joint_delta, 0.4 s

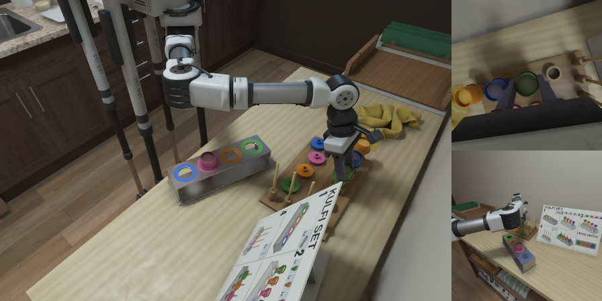R joints 49 97 -90 88 -95 76 40, 877 -43 964, 32 1 -95, 0 -100 -1, 43. Torso joints 646. Base. Camera 970 -626 1553, -46 53 -71, 76 65 -2

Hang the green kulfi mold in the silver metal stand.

R549549549563545544529490 B500500500
